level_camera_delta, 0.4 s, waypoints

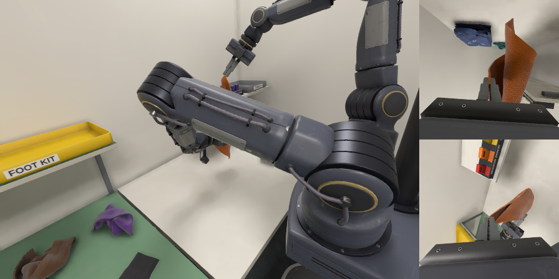R 65 79 845, -61 78 16, 74 63 -22, 2. L 55 322 765, 70 22 68, -69 0 72, 3. Base. Camera 563, -4 41 91, 100 9 0

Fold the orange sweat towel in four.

R496522502491507497502 L458488478488497518497 B500500500
